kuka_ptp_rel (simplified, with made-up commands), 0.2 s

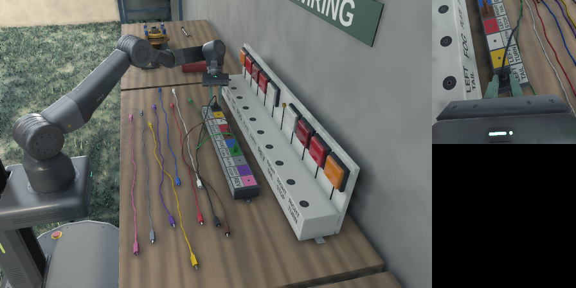R joints -34 73 25 -26 107 132, 694 241 841, -11 -57 -81, -98 18 0, 23. Torso joints 343. Base. Camera 407 -982 1520, 19 79 -58, 97 -23 0

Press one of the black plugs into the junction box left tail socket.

PTP_REL {A1 -0.19, A2 -0.73, A3 0.55, A4 0.07, A5 -0.74, A6 -0.55}
GRIP(28.5)
